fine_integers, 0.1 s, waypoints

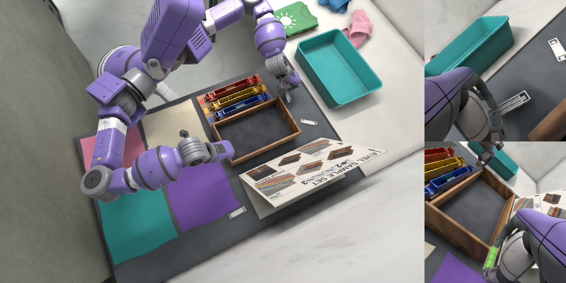R 520 -112 124, 8 -5 -100, 48 88 -1, 23, tips 15 20 124, 16 72 125, 7 45 63, -11 43 56. L 566 358 28, 0 1 -100, -65 -76 -1, 6, tips 18 -32 107, 18 -60 108, 6 -45 64, -10 -42 58. Base. Camera 599 -318 933, -16 27 -95, 80 60 4
51982,-11192,12353,7550,29530,-468,2325,1467,2028,12415,1566,7227,12539,670,4479,6272,-1077,4306,5550,56589,35806,2811,-29346,10932,-18,600,1781,-3160,10692,1819,-6012,10817,646,-4507,6448,-1011,-4221,5761,0,0,0

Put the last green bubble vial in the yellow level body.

48388,-4168,12697,7763,29484,-412,780,1524,3184,12217,1683,6045,12320,671,4488,6274,-1028,4268,5570,56570,35825,2815,-29434,10965,-4,0,1764,-3475,10471,1905,-5511,10587,647,-4508,6438,-1008,-4185,5780,14,-17,0
